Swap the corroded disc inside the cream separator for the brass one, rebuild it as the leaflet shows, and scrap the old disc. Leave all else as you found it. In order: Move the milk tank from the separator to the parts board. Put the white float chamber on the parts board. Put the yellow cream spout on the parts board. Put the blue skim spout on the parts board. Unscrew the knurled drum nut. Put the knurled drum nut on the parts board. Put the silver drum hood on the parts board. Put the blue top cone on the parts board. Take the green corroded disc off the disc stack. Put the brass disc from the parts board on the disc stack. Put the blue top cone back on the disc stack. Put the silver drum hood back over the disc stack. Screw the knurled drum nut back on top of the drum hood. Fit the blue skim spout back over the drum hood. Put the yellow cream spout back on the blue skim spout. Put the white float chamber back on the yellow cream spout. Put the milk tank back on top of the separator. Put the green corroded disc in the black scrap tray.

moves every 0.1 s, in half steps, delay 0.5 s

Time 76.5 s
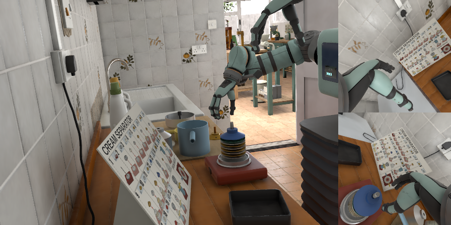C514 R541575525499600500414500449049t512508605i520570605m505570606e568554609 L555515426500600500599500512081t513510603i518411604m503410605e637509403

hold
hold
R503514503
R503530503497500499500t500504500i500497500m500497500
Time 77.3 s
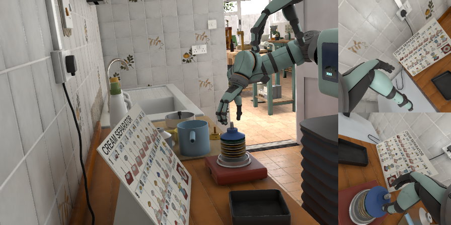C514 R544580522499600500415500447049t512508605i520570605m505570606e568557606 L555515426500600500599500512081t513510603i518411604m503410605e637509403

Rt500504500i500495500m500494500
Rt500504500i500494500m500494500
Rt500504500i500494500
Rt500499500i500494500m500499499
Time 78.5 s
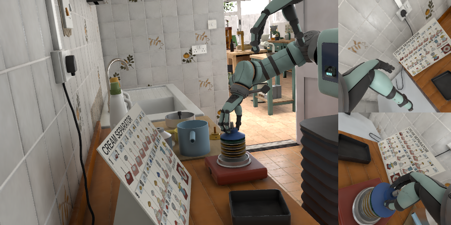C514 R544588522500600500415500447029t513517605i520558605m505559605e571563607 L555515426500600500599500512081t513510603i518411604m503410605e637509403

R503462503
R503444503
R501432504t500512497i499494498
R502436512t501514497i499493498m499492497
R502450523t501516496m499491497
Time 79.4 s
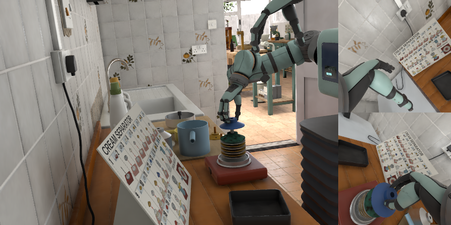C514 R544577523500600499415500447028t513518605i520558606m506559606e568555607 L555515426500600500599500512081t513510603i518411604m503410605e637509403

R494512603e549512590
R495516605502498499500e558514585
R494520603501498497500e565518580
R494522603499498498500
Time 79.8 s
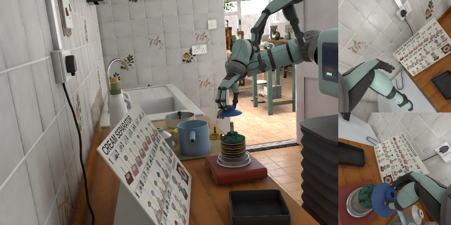C514 R544570531500600499416499446027t513518604i520558605m505558606e569551614 L555515426500600500599500512081t513510603i518411604m503410605e637509403

R494524603500498500500
R494524603
R492524603502498499500e572500554
R492524603e571502546
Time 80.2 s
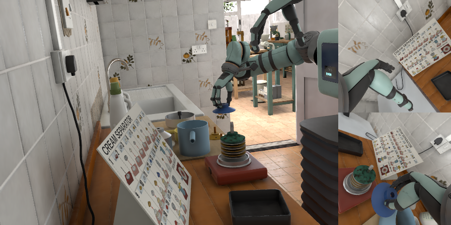C514 R542573553500600499417500445027t513518604i520558605m505558606e579554633 L555515426500600500599500512081t513510603i518411604m503410605e637509403

R493526601500498500500
R494528598
R494532598503498501500t500516496
R494536598e551512517
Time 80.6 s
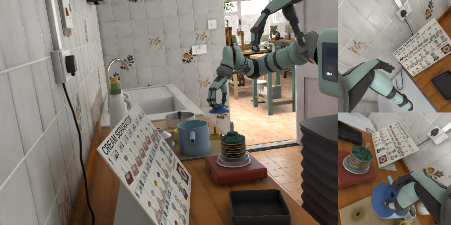C514 R541578575500600499418500443027t513518604i520558605m505558606e596556650 L555515426500600500599500512081t513510603i518411604m503410605e637509403

R494540596502498499500
R494542592
R494546592500498500500
R495550589
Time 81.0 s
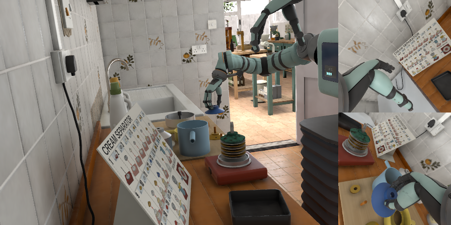C514 R539584597501600498418500442027t513518604i520558605m505558606e611556659 L555515426500600500599500512081t513510603i518411604m503410605e637509403

R495554583502498499500
R495556577
R497554561
R499548543
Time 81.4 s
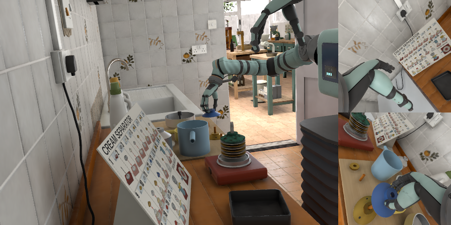C514 R537593619501600499419500441027t513518604i520558605m505558606e621558662 L555515426500600500599500512081t513510603i518411604m503410605e637509404

R498540524
R500532506
R502526499
R502520499e500520487
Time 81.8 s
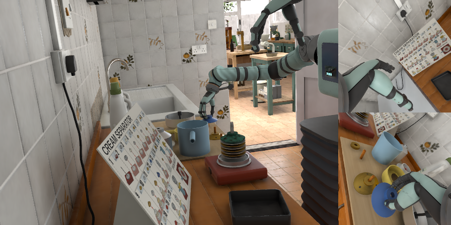C514 R536606638501600498420500440027t513518604i520558605m505558606e624563661 L555515426500600500599500512081t513510603i518411604m503410605e637509404

R502510499501498502500
hold
hold
hold
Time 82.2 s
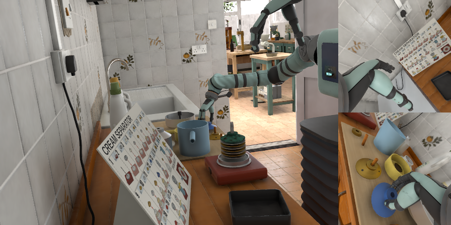C514 R535616644502600499420500440027t513518604i520558605m505558606e624568658 L555515426500600500599500512081t513510603i518411604m503410605e637509404

hold
hold
R501498497
hold
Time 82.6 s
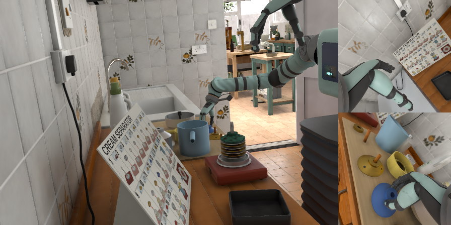C514 R535619644501600499421500439027t513518604i520558605m505558606e624571656 L555515426500600500599500512081t513510603i518411604m503410605e637509403

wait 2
R502502499t499508498i499496499m500496498
R502504499t500501500i500499500m500499500
Rt500499500i500501500m500501500
Rt500499500i500502500m500502501
R503498501t500499500i500503500m500503501
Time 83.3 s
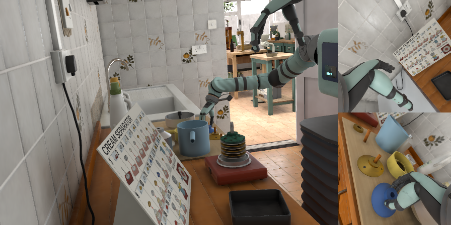C514 R535619644501600499421500439027t513518604i520558605m505558606e624571656 L555515426500600500599500512081t513510603i518411604m503410605e637509403

R503492501t500498500i500503500m500504501
R503480501t500492500i500509500m500511500
R502466499i500510500
R504462499t500495500m501507499
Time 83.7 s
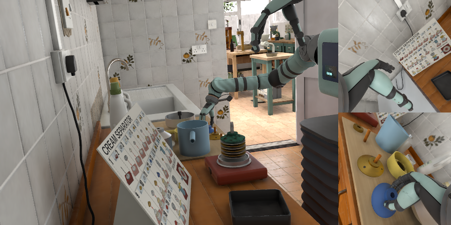C514 R535619643501600499421500439030t512516605i520558605m505559605e624571656 L555515426500600500599500512081t513510603i518411604m503410605e637509403

R504466499
R502478499
hold
hold
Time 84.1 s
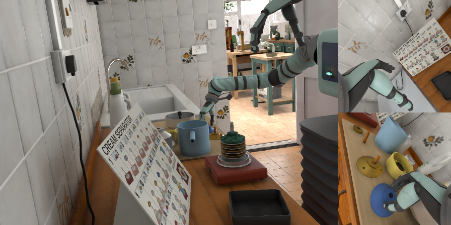C514 R535618644501600499421500439037t512513605i520562605m505564606e624570657 L555515426500600500599500512081t513510603i518411604m503410605e637509403

hold
Rt500499500i499501500m500499500
Rt500495501i498506501m499491498
Rt500489500i495512500m499473482
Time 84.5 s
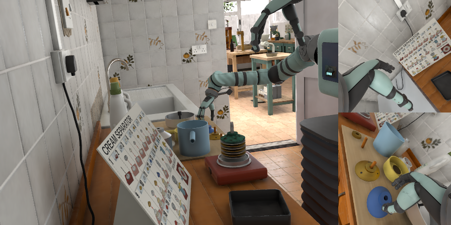C514 R535611643501600499421500439049t512508605i520570605m505570605e624567659 L555515426500600500599500512081t513510603i518411604m503410605e637509403

Rt501484499i495516499m499468467
Rt501486498i495513498m500477462
Ri498507498m500491477
Rt500496499i498502499m501498488
Rm501500495
hold
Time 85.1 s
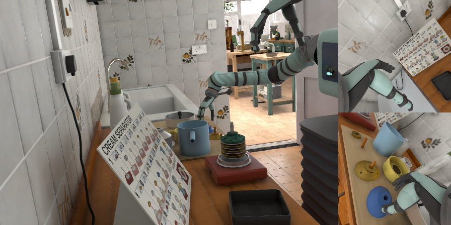C514 R535611644501600499421500439052t512504605i518576606m505560601e624567659 L555515426500600500599500512081t513510603i518411604m503410605e637509403

hold
Li499500500m500506500
Li498500500m500528495
Li496500500m501547477
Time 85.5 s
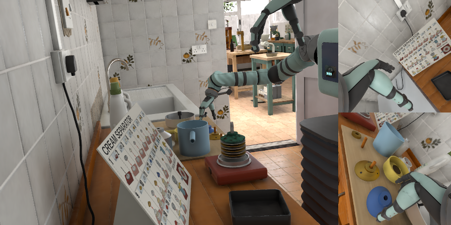C514 R535611644501600499421500439060t513490603i514588604m505537566e624567659 L555515426500600500599500512081t513510603i518411604m503410605e637509403

Li496500500m501544463
Lm503526466
hold
Lm500502493
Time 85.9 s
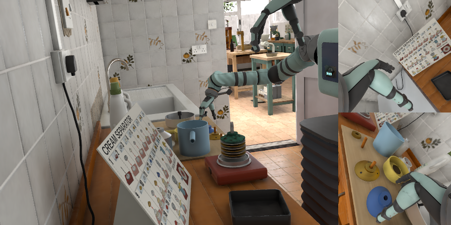C514 R535611644501600499421500439061t513490603i513589604m506537562e624567659 L555515426500600500599500512081t513510603i517411604m503414605e637509403

Lm500501495
Lm500500496
R502492499500502500500t500508501i500492501 L501500504t500497501i500504501
R504482499t500511498i500485493 L501510519502504499500t500492501i500509498
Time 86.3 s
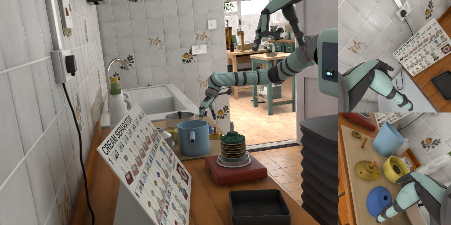C514 R535611644501600499421500439061t513490603i513589604m506537562e624567659 L555515426500600500599500512061t513510603i513412604m505462570e637509403

R504476494497506499500t500514492i500484489 L500522539504508499500t500489497i500512493
R504480488493512498500t500513487i500488487 L497534559508512499500t500488493i500510490
R506486481491518499500t500510489i500497494 L494542575510516498500t500489487i500509487
R508488476489524498500t500504494i500497497 L492548582510518498500t500490489i499503494
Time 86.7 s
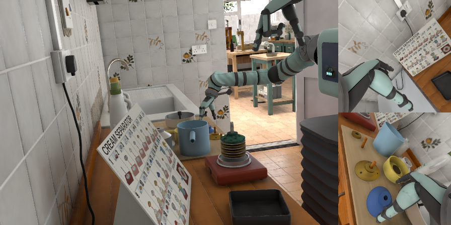C514 R535611644501600499421500439061t513490603i513589604m506537562e624567659 L555515426500600500599500512060t513511603i513412604m505463563e637509403

R508490471486530497500t500503497 L491550585510518498500t500496493i500503495
R509492467486532497500t500500501 L492550586510518498500t500496496i500502498
R511494466486532497500t500498501 L492550586510518498500t500497500i501503499
R511496468486532497500t499500500i500498499 L493550584512518498500t499500500i500501500
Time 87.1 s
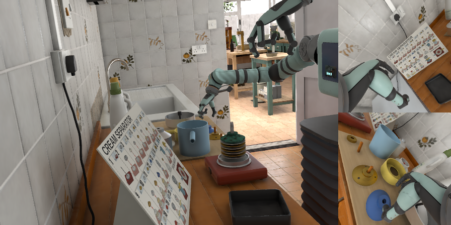C514 R535608642502600496416499445034t513507595i513570593m506537562e625565660 L554521437501600504600499505039t513497600i513427598m505463563e635510403

R509496467484532497500t500505499i501495499m500500499 L493552584512518498500t500499500
R511496466484534497500t500509498i501491498m500500497 L492552586510518498500t500500499
R511496466486534497500t500501499i500501501m499500500 L492550586510518498500
R511498468486532497500i499504501m500500501e510520492 L491550585512518498500
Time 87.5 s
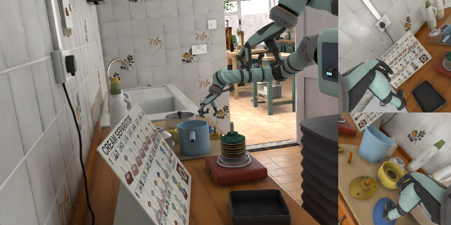C514 R537606635502599486406497465030t513510592i513568592m506537562e629564661 L552533456504599510600497491030t513490591i513432591m505463563e628515404

R510500469486532497500 L491550585513518500500
R510504469486532497500 L493550584511518500500
R508510471489528498500 L493550584510518498500e450558542
R507520480491518499500 L491552585510516498500
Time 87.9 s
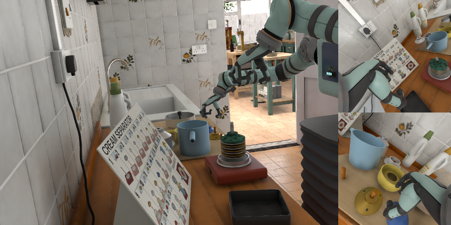C514 R538606627499597475400496491022t513515591i514562590m506537561e632565661 L550544475508598517597496478028t513489591i513433592m505463563e617522408

R507524489496510500500 L492550586510516498500
R504514494497504499500 L492550586510518498500
L492552582511518500500
L494554569509514501500
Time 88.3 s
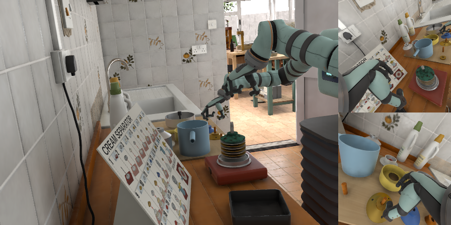C514 R540607620494594466401499515028t513512591i513567591m506537562e635570659 L548556494512596523593497464028t513489590i513433592m505463563e605532415

L496554551506510500500
L499548526504506500500
L503538507
L502516499
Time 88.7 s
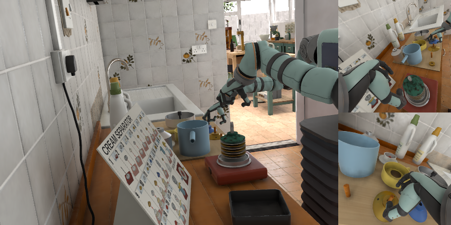C514 R540611618492593463402500522028t513511591i513567591m506537562e636575657 L546568514518594528588498452028t513489590i513433592m505463563e595544426

L501502497
hold
hold
hold
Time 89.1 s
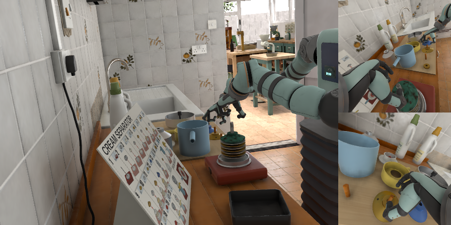C514 R540611618492593463402501522028t513511591i513567591m506537562e636574657 L545580524520593531584500446028t513489590i513433592m505463563e592554435

hold
L505494496
hold
L503494497
L503496497
hold
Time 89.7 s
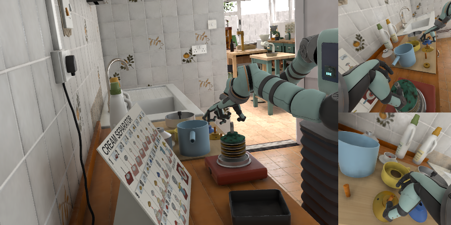C514 R540611618492593463402501522028t513511591i513567591m506537562e636574657 L544581524520593531584500446028t513489590i513433592m505463563e593556435

hold
R503510501501502502500 L503512497502500499500
R503524501 L502528495
R502532499 L503536497
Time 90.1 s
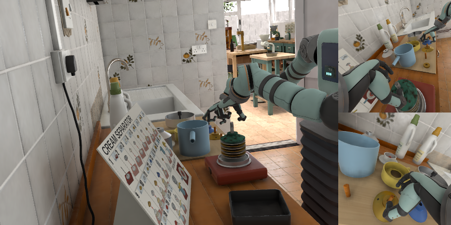C514 R540611618492593463402500522028t513511591i513567591m506537562e636574657 L545581523520593531584500446028t513489590i513433592m505463563e593556435

R502534499t500503500i500497500 L503540497t500497500i500503500
R502530499502500499500t501505500i501495500 L503538497t501495500i501505500
R504524499t501505500 L504528499e510526505
R503512497i501495500 L504514499i501505500
